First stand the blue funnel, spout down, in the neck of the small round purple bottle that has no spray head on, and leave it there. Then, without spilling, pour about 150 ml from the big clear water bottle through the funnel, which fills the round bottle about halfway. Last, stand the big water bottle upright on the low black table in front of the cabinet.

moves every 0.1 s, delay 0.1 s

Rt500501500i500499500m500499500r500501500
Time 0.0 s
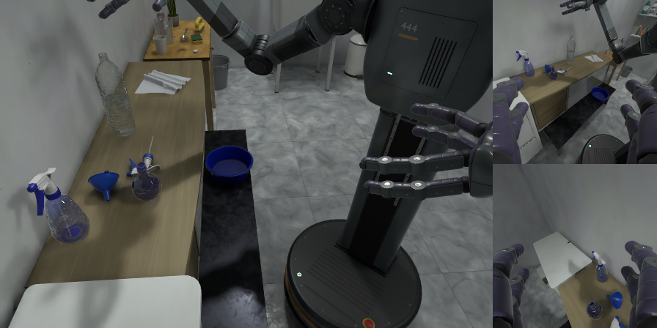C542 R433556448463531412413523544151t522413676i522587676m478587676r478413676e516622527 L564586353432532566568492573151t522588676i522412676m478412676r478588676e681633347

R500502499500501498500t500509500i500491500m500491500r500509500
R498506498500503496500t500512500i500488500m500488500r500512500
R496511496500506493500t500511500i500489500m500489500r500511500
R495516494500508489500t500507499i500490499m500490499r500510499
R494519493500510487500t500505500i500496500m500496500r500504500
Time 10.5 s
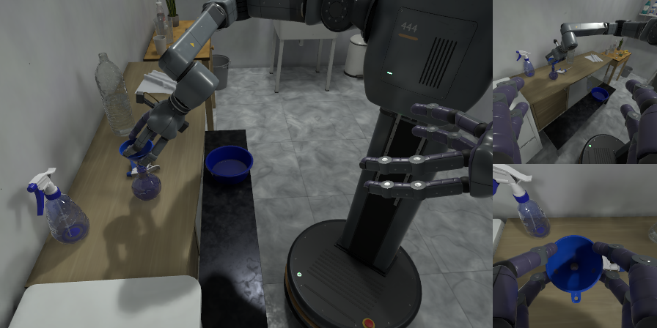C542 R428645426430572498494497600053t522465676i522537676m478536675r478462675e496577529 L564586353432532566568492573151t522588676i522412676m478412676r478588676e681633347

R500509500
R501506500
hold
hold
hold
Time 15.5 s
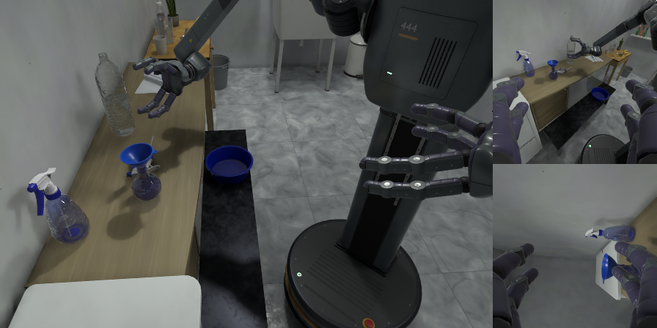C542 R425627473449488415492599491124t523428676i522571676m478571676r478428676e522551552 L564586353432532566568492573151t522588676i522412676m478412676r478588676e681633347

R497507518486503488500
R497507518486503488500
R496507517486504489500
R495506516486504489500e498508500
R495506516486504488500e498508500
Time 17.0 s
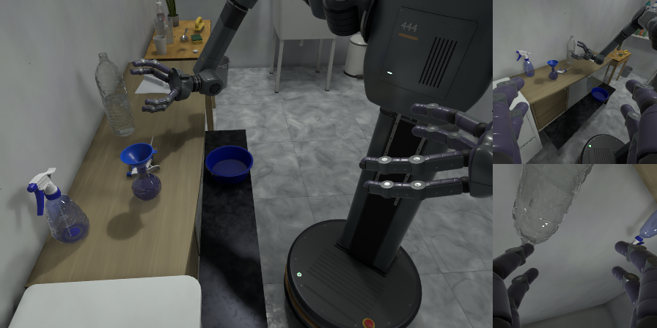C542 R414637500418478448535552422124t523428676i522571676m478571676r478428676e517559551 L564586353432532566568492573151t522588676i522412676m478412676r478588676e681633347

R490505512488507487500
R491505512488506488500e508498505
R490505513488506488500
R490505513488507487500
R490505512488507487500
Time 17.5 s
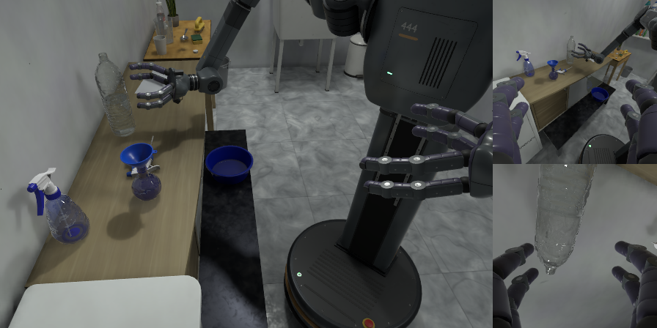C542 R408641508408488462534524409124t523428676i522571676m478571676r478428676e520558552 L564586353432532566568492573151t522588676i522412676m478412676r478588676e681633347

R491504511489506489500
R492504510490505490500
R494503507493504492500
R497502504496502495500
hold
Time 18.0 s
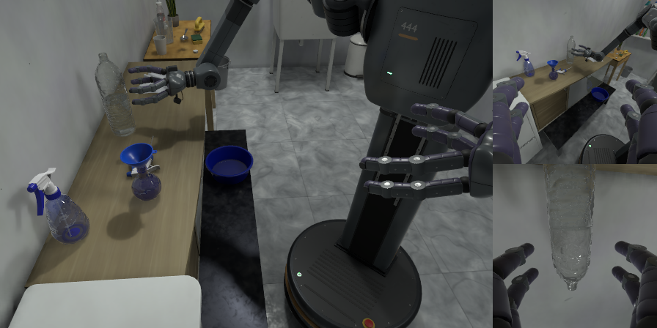C542 R404643513404499472528501404124t523428676i522571676m478571676r478428676e522556553 L564586353432532566568492573151t522588676i522412676m478412676r478588676e681633347

hold
R500499501
hold
R496500500t500506500i500496500m500495500r500505500
R488503498
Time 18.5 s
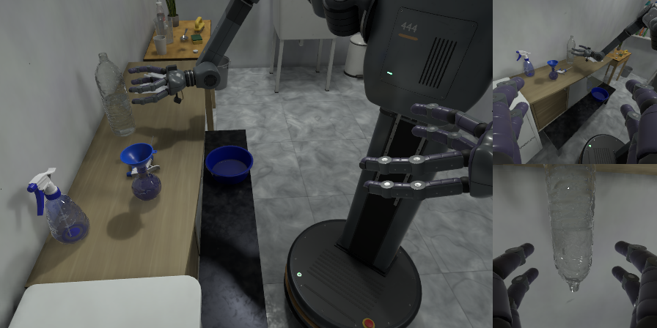C542 R403644513404500472528500404124t523428676i522571676m478571676r478428676e523556554 L564586353432532566568492573151t522588676i522412676m478412676r478588676e681633347

R479506496i500496500m500495500r500505500
R470509493i500496500m500495500r500505500
R465510492i500496500r500505500
R465510491t500502500i500496500m500497500
R467509491t500503500i500497500
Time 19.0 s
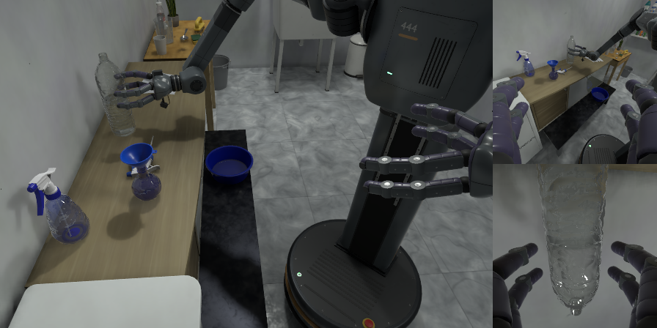C542 R389647510404500472528500404112t523434676i522565676m478564676r478436676e514562549 L564586353432532566568492573151t522588676i522412676m478412676r478588676e681633347

R468509491t500501500i500497500m500496500r500504500
R470508492i500499500m500499500r500501500
R476507493t500502500i500497500m500496500r500503500
R484505495t500502500i500501500m500501500r500498500
R493502498i500501500
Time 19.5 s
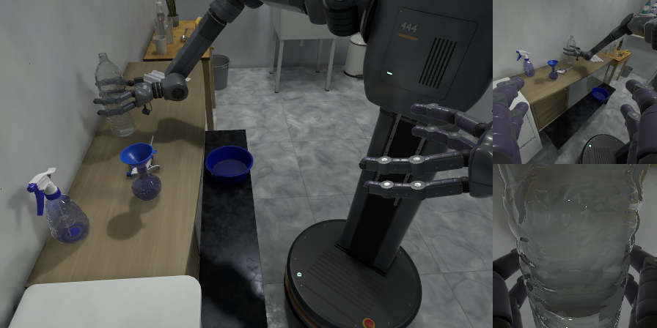C542 R373652506404500472528500404106t523437676i522562676m478561676r478439676e504571540 L564586353432532566567492573151t522588676i522412676m478412676r478588676e681633347

Ri500501500r500498500
R501499500
hold
Rt500507500i500494500m500493500r500507500
Rt500513500i500488500m500488500r500512500
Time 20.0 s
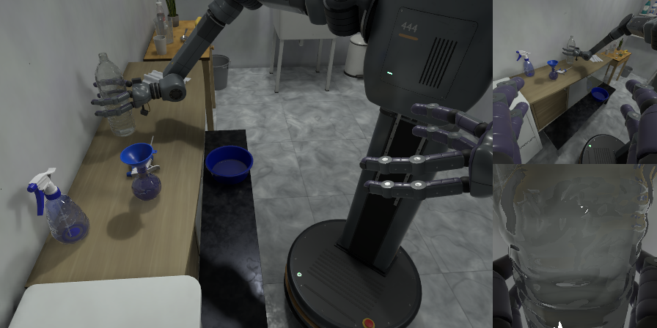C542 R372652506404500472528500404105t523438676i522562676m478562676r478438676e503571539 L564586353432532566568492573151t522588676i522412676m478412676r478588676e681633347

Ri500488500m500488500r500512500
Ri500488500m500488500r500512500
Rt500503500i500488500m500488500r500512500
Rt500504500i500488500m500488500r500512500
Rt500511500i500488500m500488500r500512500
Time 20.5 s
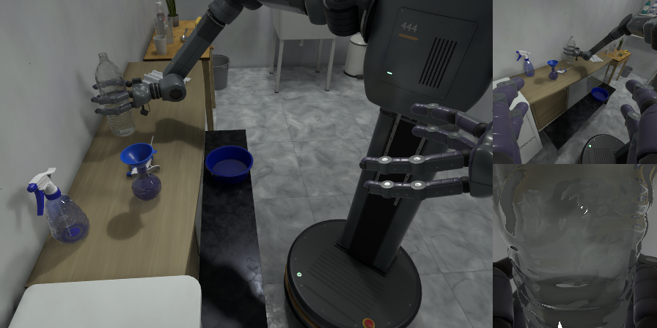C542 R372652506404500472528500404074t522451676i522544676m478544676r478456676e503571539 L564586353432532566568492573151t522588676i522412676m478412676r478588676e681633347

Rt500512500i500488500m500488500r500512500
Rt500512500i500488500m500488500r500512500
Rt500512500i500492500m500497500r500512500
Rt500512500i500503500m500503500r500499500
Rm500505500
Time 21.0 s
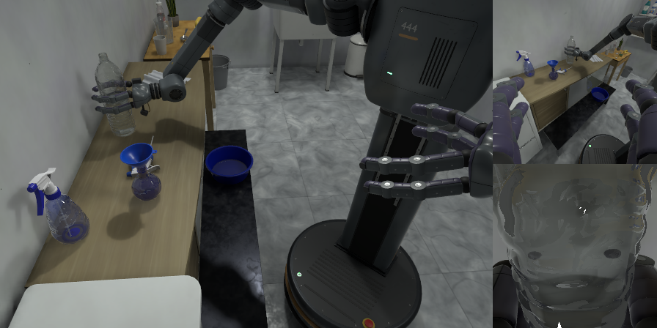C542 R372652506404500473527500404042t522469676i522530676m478531676r478472676e503571539 L564586353432532566568492573151t522588676i522412676m478412676r478588676e681633347

Rt500501499i500491498m500489498r500507498
Rt500504498i500480495m500480495r500516496
Rt500508497i500474493m500475493r500521494
Rt500510497i500484496m500486496r500514496
Rt500510497i500492499m500493499r500510498
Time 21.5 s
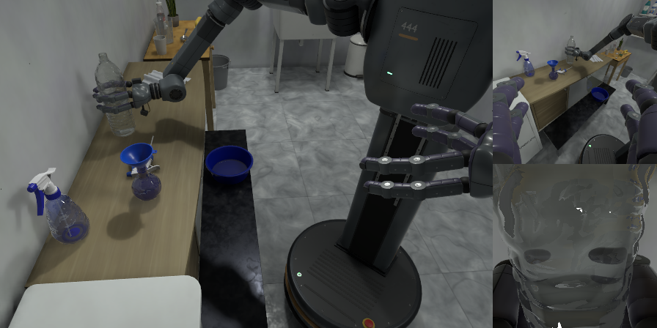C542 R372652506404500472528500404027t522472675i522518672m478518672r478481673e503572539 L564586353432532566568492573151t522588676i522412676m478412676r478588676e681633347

Ri500495499m500496500r500507499
hold
hold
Ri500493499m500494499
hold
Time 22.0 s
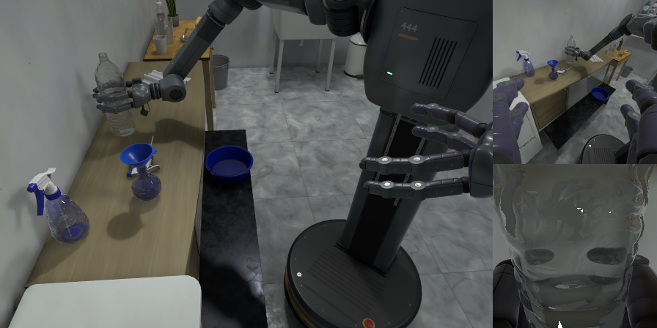C542 R372652506404500472528500404025t522475674i522519673m478519673r478482673e503572539 L564586353432532566568492573151t522588676i522412676m478412676r478588676e681633347

hold
R501500501
hold
hold
R501492501
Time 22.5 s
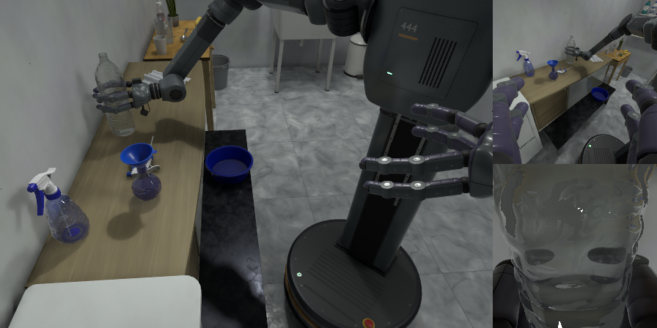C542 R372652506404500473527500404025t522475674i522519673m478519673r478482673e503571539 L564586353432532566568492573151t522588676i522412676m478412676r478588676e681633347

R501484501
R502472498503500501500
R506467493506500501500
R511470487511500502500e517489516
R514480482516499503500
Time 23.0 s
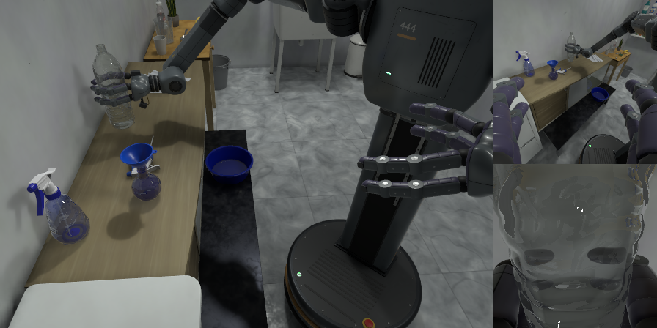C542 R374642504404500473527507404025t522475674i522519673m478519673r478482673e508567544 L564586354432532566568492573151t522588676i522412676m478412676r478588676e681633347

R515488480518499503500
R515491480518499503500
R515493480518499503500
R516492480518499503500
R516493480518499503500
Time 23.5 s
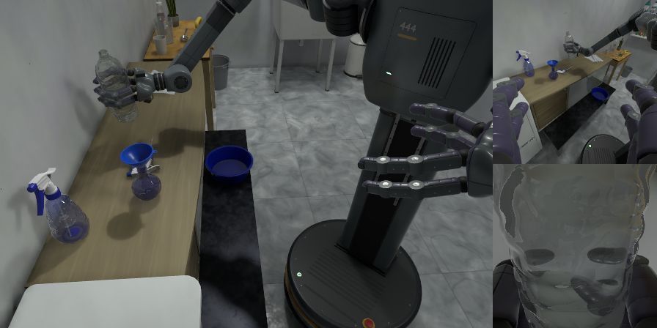C542 R382638494404502472526539412025t523475674i522519673m478519673r478482673e513563548 L564586354432532566568492573151t522588676i522412676m478412676r478588676e681633347

R516496481518499503500
R515498482518500503500
R514499482517500503500
R514500482517499503500
R514502483517499503500t500508497r500506499
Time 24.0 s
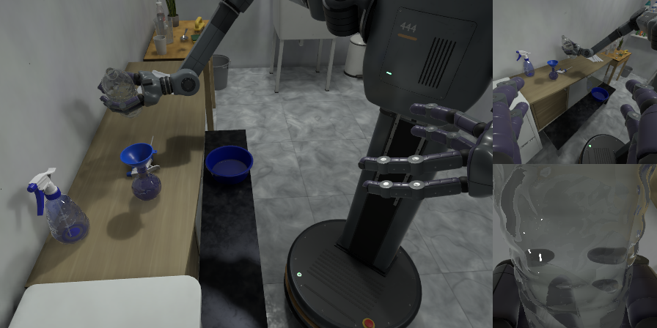C542 R389637484404503473523566429025t523475674i522519673m478519673r478482673e514561549 L564586354432532566568492573151t522588676i522412676m478412676r478588676e681633347

R514503483516500503500
R513504483516500502500
R513505483517500502500
R514506483517499502500
R514506483517499502500e497506497
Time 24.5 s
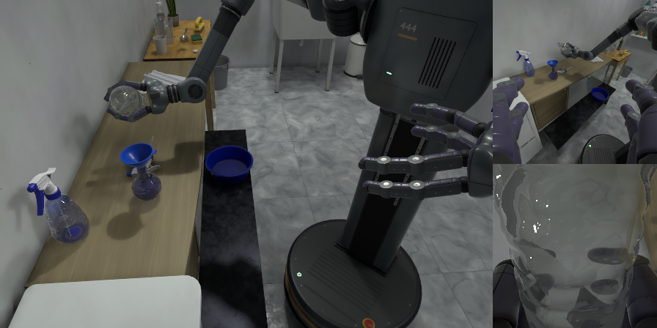C542 R396641474404505473518585451024t523476673i522520673m478519673r478482673e512562547 L564586354432532566568492573151t522588676i522412676m478412676r478588676e681633347

R513505484517500503500
R512504485516500502500
R511504487514500501500
R509503490511500501500
R506501493508500501500
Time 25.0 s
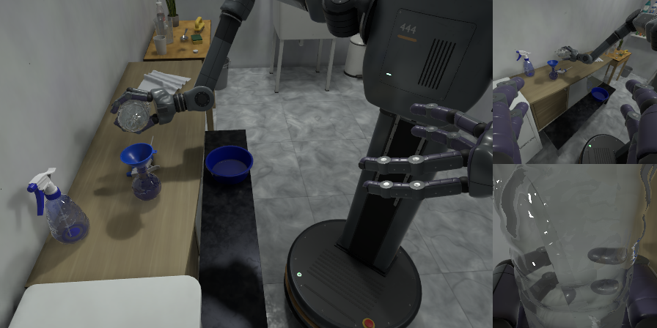C542 R402645467404507474514596474024t523476673i522520673m478519673r478482673e510564545 L564586353432532566568492573151t522588676i522412676m478412676r478588676e681634347

R503499497505499500500
hold
R501498500502500499500
hold
hold
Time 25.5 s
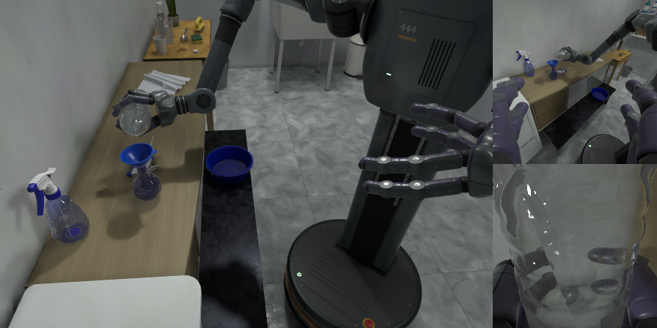C542 R403645465404507474512597479024t523476673i522520673m478519673r478482673e509565545 L564586354432532566568492573151t522588676i522412676m478412676r478588676e681634347

hold
hold
R501497500
hold
R502497499
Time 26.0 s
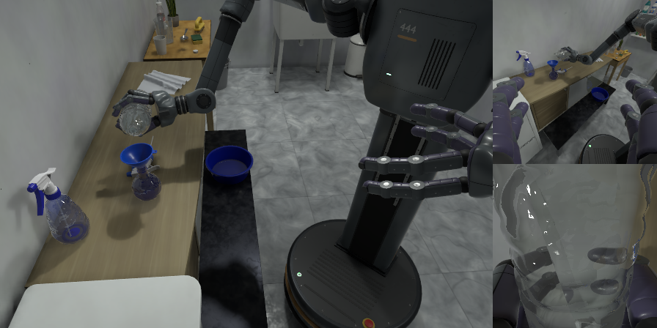C542 R403645465404507474512597479024t523476673i522520673m478519673r478482673e509565544 L564586354432532566568492573151t522588676i522412676m478412676r478588676e681634347

hold
R501497500
hold
R501498500503500499500
R502498498504500499500
